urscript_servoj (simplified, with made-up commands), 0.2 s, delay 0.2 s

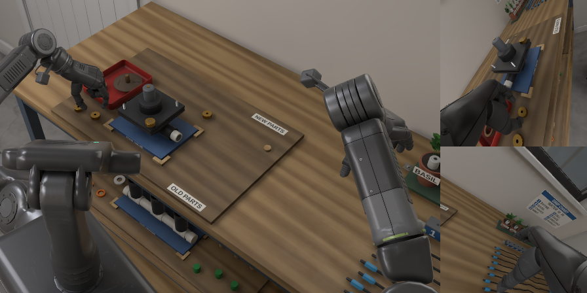R joints 117 27 -76 85 -103 96 -124, 543 -99 331, 0 0 -100, 100 0 0, 96, tips 15 -12 123, 21 106 124, 4 106 125, -13 107 122, -28 104 102. L joints -40 79 53 74 112 -77 -61, 352 621 61, 0 0 -100, -82 57 0, 21, tips 15 -21 124, 15 -72 125, 6 -43 74, -10 -40 66, -22 -40 59. Torso joints 255. Base. Camera -89 -452 1061, 44 53 -72, 77 -64 0
right: servoj([2.0407, 0.4726, -1.3259, 1.4882, -1.8040, 1.6770, -2.1653])
right: rq_move(0)
right: set_thumb([0.015, -0.012, 0.123])
right: set_index([0.021, 0.106, 0.124])
right: set_middle([0.004, 0.106, 0.125])
right: set_ring([-0.013, 0.107, 0.122])
right: set_little([-0.028, 0.104, 0.102])
left: servoj([-0.6910, 1.3798, 0.9219, 1.2953, 1.9559, -1.3426, -1.0667])
left: rq_move(198)
left: set_thumb([0.015, -0.021, 0.124])
left: set_index([0.015, -0.072, 0.125])
left: set_middle([0.006, -0.043, 0.074])
left: set_ring([-0.010, -0.040, 0.066])
left: set_little([-0.022, -0.040, 0.059])
set_torso([0.255])
set_base([0.000, 0.000, 0.0000])

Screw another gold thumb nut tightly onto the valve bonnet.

left: servoj([-0.6916, 1.3797, 0.8783, 1.2821, 1.9784, -1.3141, -1.1032])
left: rq_move(199)
left: set_ring([-0.010, -0.040, 0.065])
set_base([0.000, 0.000, -0.0003])
